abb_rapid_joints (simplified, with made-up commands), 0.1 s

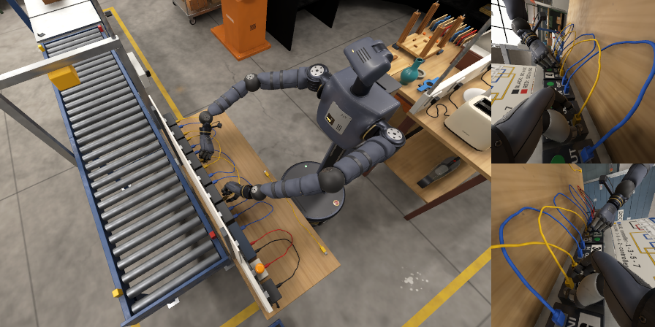R joints 74 43 -84 52 135 -47 -123, 725 -284 93, 64 7 -76, -7 100 3, 11, tips 15 28 124, 15 66 125, 7 43 71, -10 41 63, -22 40 57. L joints 98 6 -139 62 38 9 28, 721 -21 93, 66 -5 -75, 3 100 -4, 12, tips 15 -28 125, 15 -66 126, 7 -43 69, -10 -41 63, -22 -39 56. Torso joints 763. Base. Camera 850 426 1227, -24 -43 -87, -86 51 -2
T_ROB_R: MoveAbsJ [73.6,42.5,-84.3,52.4,134.6,-46.9,-123.2], v10, fine, tool0;
T_ROB_R: g_MoveTo 11.2;
T_ROB_R: Set_thumb [15.2,28.3,124.4];
T_ROB_R: Set_index [15.4,65.9,125.3];
T_ROB_R: Set_middle [6.7,43.1,71.0];
T_ROB_R: Set_ring [-9.8,41.0,63.3];
T_ROB_R: Set_little [-21.8,39.5,56.9];
T_ROB_L: MoveAbsJ [98.4,6.1,-139.3,62.0,37.9,9.4,27.6], v10, fine, tool0;
T_ROB_L: g_MoveTo 11.8;
T_ROB_L: Set_thumb [15.2,-27.9,124.5];
T_ROB_L: Set_index [14.9,-66.1,125.6];
T_ROB_L: Set_middle [6.5,-43.2,69.4];
T_ROB_L: Set_ring [-10.1,-41.4,62.7];
T_ROB_L: Set_little [-22.0,-39.4,55.9];
Set_torso [763.2];
Set_base [0.0,0.0,0.0];

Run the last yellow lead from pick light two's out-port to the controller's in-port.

T_ROB_R: MoveAbsJ [75.2,46.4,-87.0,59.9,134.4,-43.8,-120.0], v300, fine, tool0;
T_ROB_R: Set_thumb [15.2,28.7,124.2];
T_ROB_R: Set_index [14.9,65.9,124.9];
T_ROB_R: Set_middle [6.7,43.1,72.4];
T_ROB_R: Set_ring [-9.8,40.9,64.7];
T_ROB_R: Set_little [-21.7,40.0,57.8];
T_ROB_L: MoveAbsJ [100.2,9.8,-136.7,68.6,37.3,5.9,25.5], v300, fine, tool0;
T_ROB_L: g_MoveTo 11.9;
T_ROB_L: Set_thumb [15.4,-28.0,124.6];
T_ROB_L: Set_index [14.9,-66.0,125.3];
T_ROB_L: Set_middle [6.3,-43.6,71.1];
T_ROB_L: Set_ring [-10.2,-41.5,64.0];
T_ROB_L: Set_little [-21.7,-39.3,58.0];
Set_torso [764.9];
